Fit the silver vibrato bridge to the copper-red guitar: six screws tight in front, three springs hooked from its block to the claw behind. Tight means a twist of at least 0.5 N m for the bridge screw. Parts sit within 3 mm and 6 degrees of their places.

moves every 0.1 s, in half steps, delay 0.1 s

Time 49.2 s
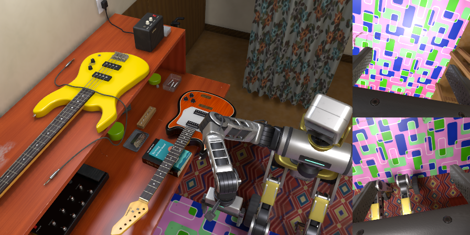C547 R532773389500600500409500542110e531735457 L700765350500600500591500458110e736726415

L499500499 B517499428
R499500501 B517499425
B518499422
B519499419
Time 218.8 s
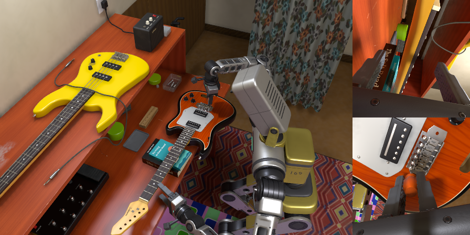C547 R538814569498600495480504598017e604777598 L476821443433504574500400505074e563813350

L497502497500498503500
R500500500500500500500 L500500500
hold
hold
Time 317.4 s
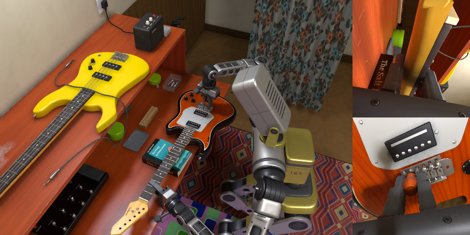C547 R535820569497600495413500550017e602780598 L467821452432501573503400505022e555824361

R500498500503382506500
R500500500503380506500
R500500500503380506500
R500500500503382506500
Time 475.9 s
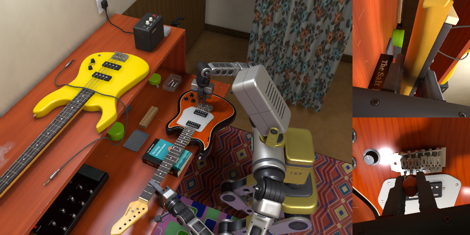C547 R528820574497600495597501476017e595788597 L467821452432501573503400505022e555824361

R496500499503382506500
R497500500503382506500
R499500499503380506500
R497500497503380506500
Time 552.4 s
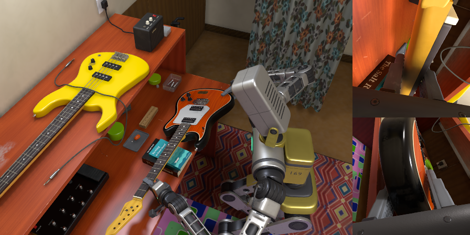C547 R556814576421514440469407518044e653775573 L461815450437535570469407519022e544815360

R479442502487500469500 L488494495489500471500
R477438501486500465500 L490492493489500468500
R477442501486500468500e479456508 L493492493487500469500
R479448502487500469500 L494494495489500471500
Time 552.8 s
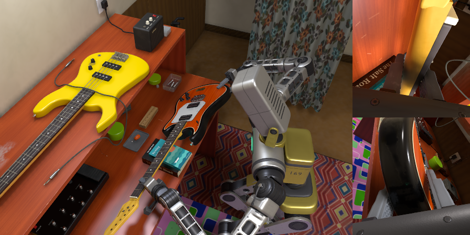C547 R551802576426526438450417524044e650763574 L459814449446552566449417525022e536811363

R475448504486500468500 L494498495489500471500
R472450504487500467500 L494500495487500469500
R471456505487502467500 L491504495487500469500
R469462504489502468500 L490508496489502468500
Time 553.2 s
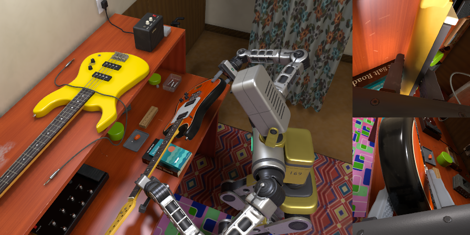C547 R544791577433537435433431529044e643755577 L456814448459567562433432529022e529806369

R465464506487502467500 L491514495487502467500
R462464506486502462500 L494514495487502464500
R462466506486502462500 L497512494486502465500
R466470507486504465500 L497510494487502467500
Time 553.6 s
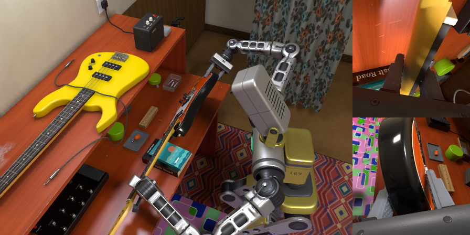C547 R535783578443547433420450533044e633749582 L454817448476578557420451533022e522803376

R468476506487504467500 L497510494487502469500
R468482506487504467500 L496512496487504469500
R468486508487504467500 L494514497486504468500
R468490508486506465500e439502520 L497516497484506467500
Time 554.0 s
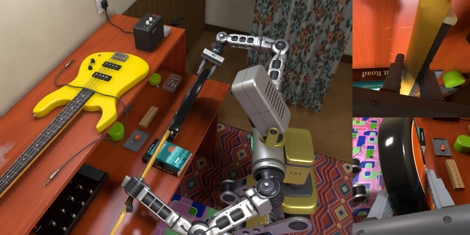C547 R527778579453553430412471537044e621746586 L452821447494585552412471537022e516798384

R469494507484506464500e436500517 L498516496484506467500
R471496508486506465500 L500516494486506468500
R479500505489504474500 L501510496488504475500
R490500505492502482500 L501504496492504485500
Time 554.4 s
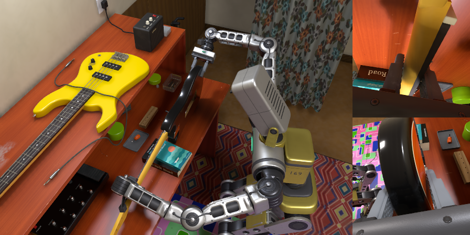C547 R519777580463557427409494541044e607745590 L451825447515588545409494541022e510792396

R500500503
R506500500
hold
L506496497
hold
R506500500 L506496497496502496500
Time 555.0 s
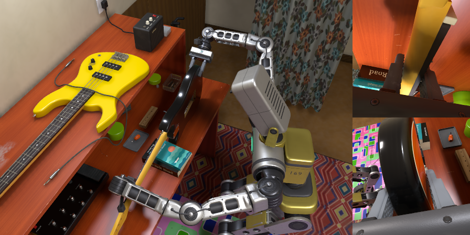C547 R518777580464557426409497542044e603745590 L451825446517588544409497541022e509790400

R497500506498500493500 L506498497497500494500
R488500510500498494500 L504500498498498496500
R484498512501496496500 L503502500498498496500
R482498513501496499500 L501502501499498499500
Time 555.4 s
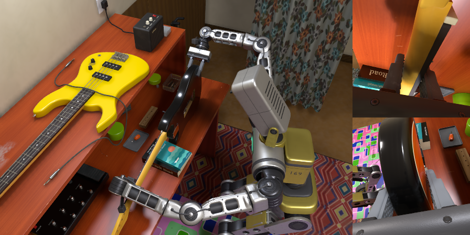C547 R516777581467558425409500540044e599744590 L451826446519588544408500540022e509790400

R488498510 L500500503501498501500
hold
R497500506503500503500
hold
R500494503500500500500
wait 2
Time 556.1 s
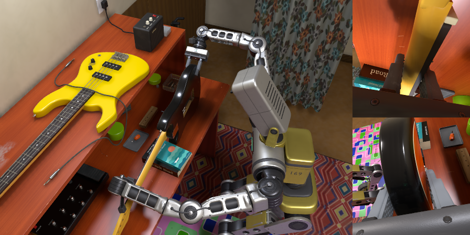C547 R514777582469558424408502539043e594744589 L452826446520588543408502539022e509789402

hold
R501492501
hold
hold
hold
R501492501
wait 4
R500500500500500500524
hold
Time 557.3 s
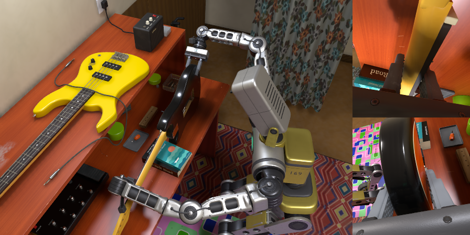C547 R514777582469558425408502539043e595743589 L452826446520588543408502539022e509790401

hold
hold
hold
hold
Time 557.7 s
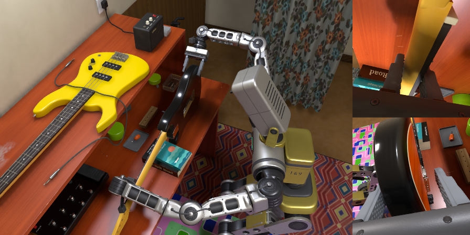C547 R514776582469558425408501539067e595743589 L452826446519588544408500539022e509790401

R501506501496500502500
R500516506492500506500
R500524511486500509500
R502526513478500512500
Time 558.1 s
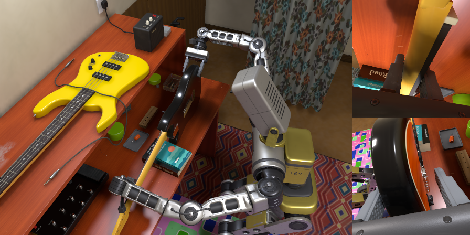C547 R514779582467554422408500539067e595745590 L452826446519588544408500539022e509790401

R505528513472500512500
R505532513468500511500
R503534511467500513500
R505536510468500514500
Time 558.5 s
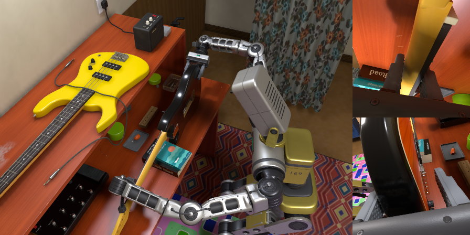C547 R515785585464532413408501539067e595756595 L452826446519588544408500539022e509790401

R505536510471500514500
R505536510472500512500
R505536510476502511500
R505530507481502509500
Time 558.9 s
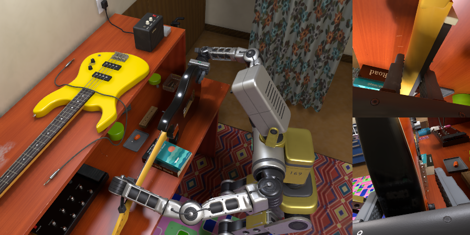C547 R515793587462509408408500539067e593766597 L452826446519588544408500539022e509790401

R503520506486500506500
R500510503492500503500
R500502500
hold
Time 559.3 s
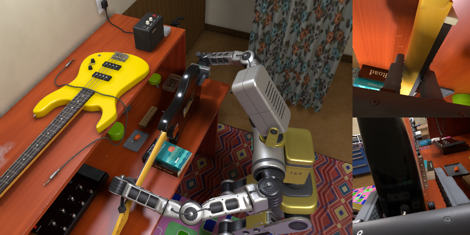C547 R516797588461499408408500539067e589769597 L452826446519588544408500539022e509790401

hold
R500500500501500499460
R500500500501498499460
R496500502501500501460
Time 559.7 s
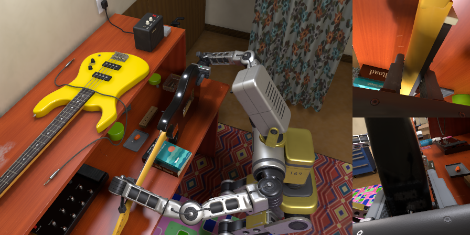C547 R516797588461499408408501539045e589769597 L452826446519588544408501539022e509790401

R497500500501500501490
R497500500501500501490
R497500500500500500490
hold
hold
L500496500500500500500
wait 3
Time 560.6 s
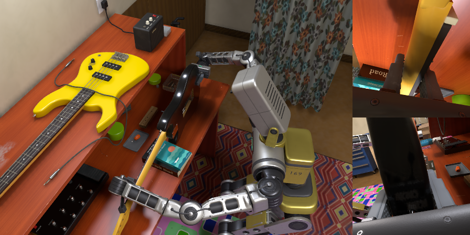C547 R516797588462499408408501538045e589769597 L452826446519588544408501538022e509790401

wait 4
L500500500500500500540
L500500500500500500540
L500500500500500500540
L501502499500500500521
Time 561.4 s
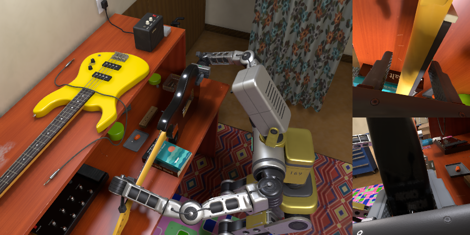C547 R516797588462499408408501538045e589769597 L452826446519588544408501539062e509790401

hold
L499502499
hold
hold
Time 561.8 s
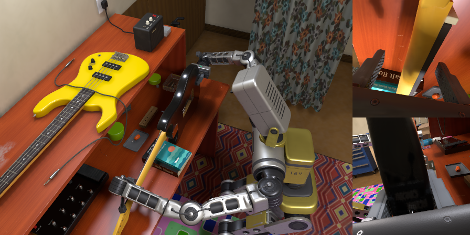C547 R516797588462499408408501538045e589769597 L452826446519588544408501538076e509790401

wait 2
L499502501502500504500
L494504503506498520500
L490506505513494533500
L490506505520492546500
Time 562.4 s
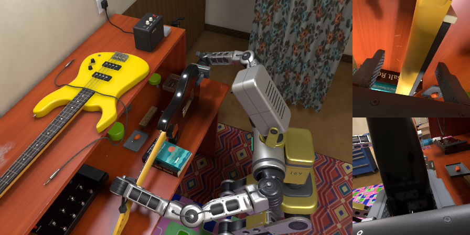C547 R516797588462499408408501538045e589769597 L451826446516588545408497538076e510792397

L489500506525490556500
L489496503525488561500
L489494503525490561500
L492494503524492557500
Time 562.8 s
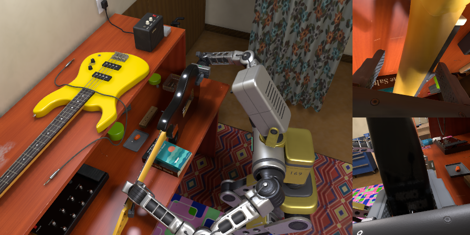C547 R516797588462499408408501538045e589769597 L449827447475577559416453527076e521805379

L492492503522490553500
L492490503522490556500
L493488502524490560500
L494488500525490561500
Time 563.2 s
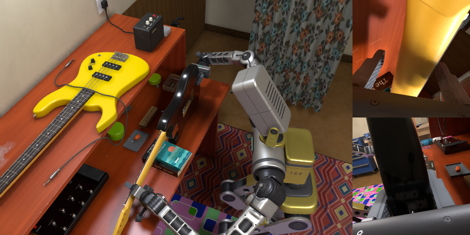C547 R516797588462499408408501538045e589769597 L447825448443549566443419511076e534814369

L497488500525490561500
L499488499522490556500
L499490499519492545500
L499494499511494526500
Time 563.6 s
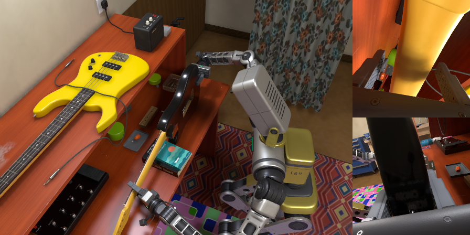C547 R516797588462499408408501538045e589769597 L447823448427512567479402494076e545824368

L499498499
hold
hold
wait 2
L499500501
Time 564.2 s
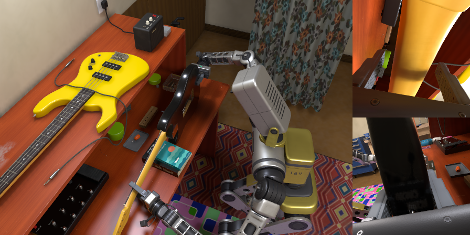C547 R516797588462499408408501538045e589769597 L446821448424496565495401488076e546827369

hold
L497500500
hold
hold
L500502500500502500460
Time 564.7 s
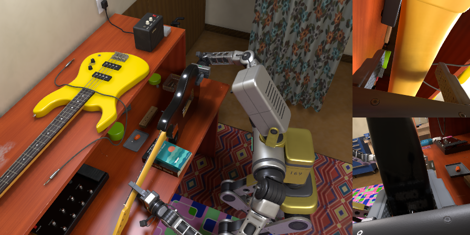C547 R516797588462499408408501538045e589769597 L446821448424496565495401488076e546826369

L500502500500502500460
L500502500500500500460
L500498500500500500490
L500498500500500500490
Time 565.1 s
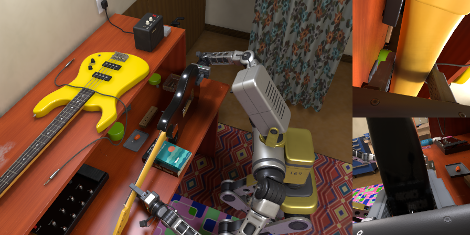C547 R516797588462499408408501538045e589769597 L446822448424496565495401488045e545825368

L500498500500500500490
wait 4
L501496501
hold
hold
R497500500501502501500
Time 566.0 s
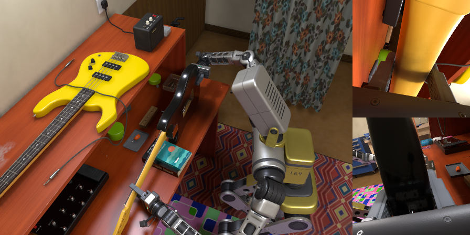C547 R516797588462499408408501538045e589769597 L446822448424496565495401488045e545825368

hold
R497500500500502500500 L501494501
R497498500497502497500 L499482501497502497500
R497496500493504493500 L496470502493502493500
R499494499488506486500 L493460499487504485500
R500494497484506479500 L494458497484506479500e473468491
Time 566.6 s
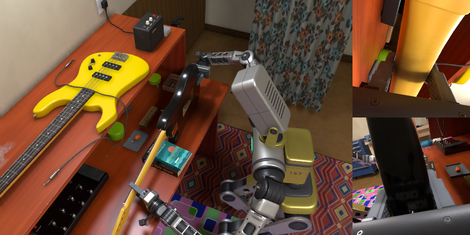C547 R516797588461497408408503539045e589769597 L446819448424499566493401491045e545826369

R500496497482506475500 L496466499483506477500e468460490
R500498497485506472500 L500478500486504474500e470462494
R500500497485506472500 L501486501486504474500
R500500497486506474500 L500486500488504475500
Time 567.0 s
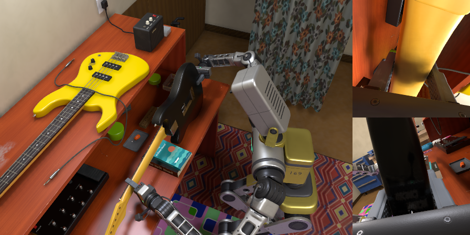C547 R516797588457492410411524540045e591770597 L444814448429522567475403505045e539818367

R500504497486504474500 L503490500488504475500
R499506499486504474500 L507492498488502475500
R500506497486504474500 L508494497488502475500
R500506497488504475500 L508494497489502476500
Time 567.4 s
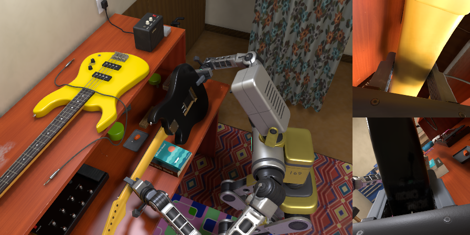C547 R517800588453490412420547537045e593771598 L444813447437544564456412518045e532812368

R500504497488502475500 L510496495489502476500
R503504497489502474500 L514500494489500476500
R504506496489502474500 L514504494489500476500
R505508494489502474500 L515506492489500474500
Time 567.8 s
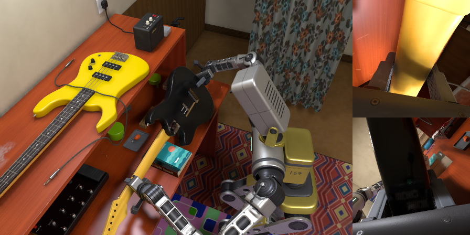C547 R518804588451489414430564532045e595772598 L446814447447561559442423527045e527806371

R510512493489502471500 L517510491488502472500
R512514492489502471500 L521514492488502472500
R514514491490502472500 L522514491489500474500
R512512492492502473500 L521516492492500476500
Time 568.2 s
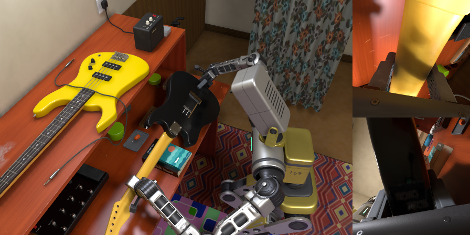C547 R521809586447491415448582523045e599773598 L450818445465579551426443537045e522802375

R512510492492502473500 L521516492492500476500
R514514491492502471500 L522516491489502474500
R515514489490502469500 L524516489489500474500
R518514489490502469500 L525516488489500474500
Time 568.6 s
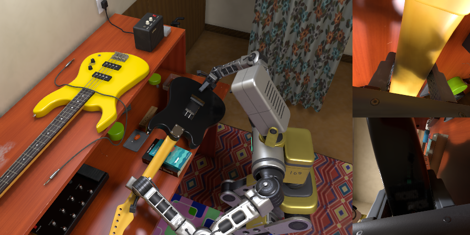C547 R524814585445493417466593515045e599770598 L454823443482589542417463542045e519799379

R518512489492502471500 L526514489489500474500
R517510491490502472500 L524510489489500474500
R512508492490500472500 L521498489488500475500
R507504495489500474500 L517486491488500478500
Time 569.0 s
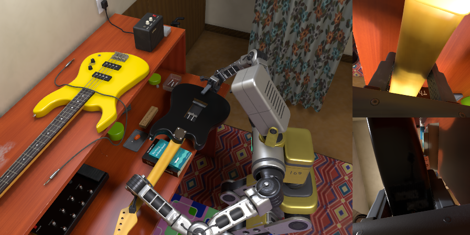C547 R529818583443496418486599505045e598767597 L459827440502594533412486545045e516797384

R503506497494500483500 L510490495491500486500
R501508499500500492500 L504502498
R500504497
L501496499501500501500
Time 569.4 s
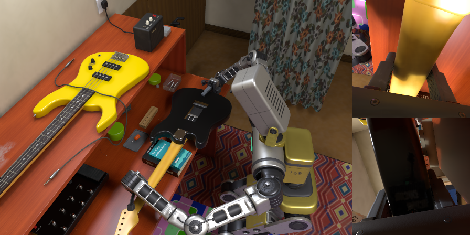C547 R530821583443496418498600497045e598769597 L461827439514596525411501545045e513794389

R499492499
hold
L501494499
L501498499
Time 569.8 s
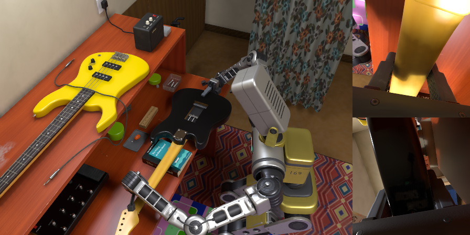C547 R530822583443496418498600497045e598769597 L461828439514596525411501545045e513794389

L501502499
L501504499
L501506499
hold
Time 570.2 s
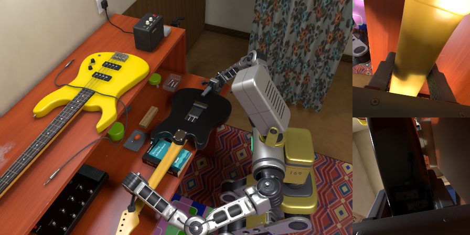C547 R530822583443497418498600498045e598769597 L461829439513596526411500545045e513795388

hold
hold
R501498499500500500500
hold
hold
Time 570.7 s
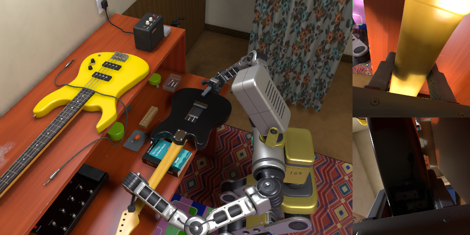C547 R530822583443497418498600498045e598769597 L461829439513596526411500545045e513795388

hold
R501498499
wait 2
L501506499
hold
R500498500500500500529
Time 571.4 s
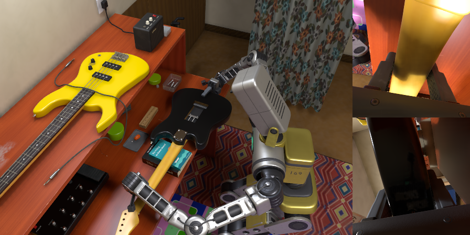C547 R530822583443497418498600497045e598769597 L461829439513596526411500546045e513795389

hold
R500502500
hold
hold
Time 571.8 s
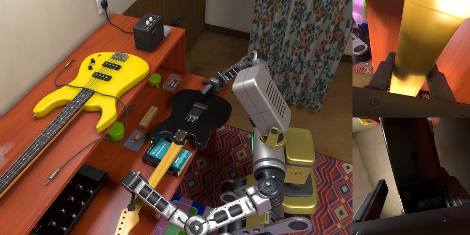C547 R530821582443496418498600497074e598769597 L461827440513595527411499546045e513794389

hold
R502500504501500499500
R505498510503500497500
R515498525
R529500545
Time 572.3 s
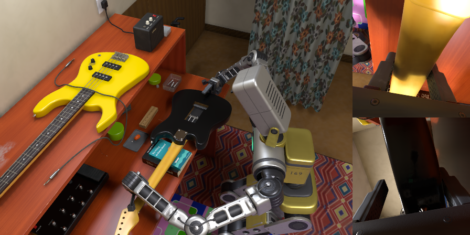C547 R531821583443497418498600498074e597768597 L461827440513595527411499546045e513794389

R538502556
R541502556
R536502549
R526500537
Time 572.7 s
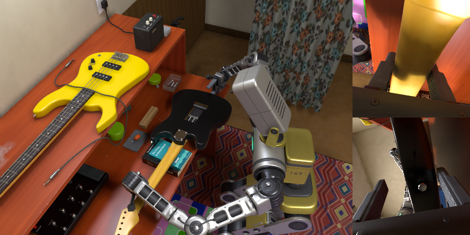C547 R538822595443498418499600499074e600772598 L461827440513595527411499546045e513794389

R515500522
R505500510
hold
hold
